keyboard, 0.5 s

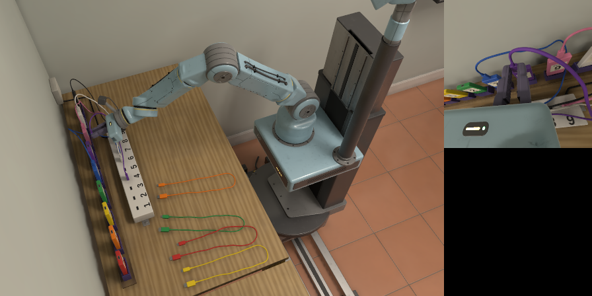R -428 1129 905, -90 31 -31, -29 9 95, 11. Base. Camera 1303, 0 80 60, 100 0 0

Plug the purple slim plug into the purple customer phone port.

> a22 f18 s9 i5 q4 j1 x11
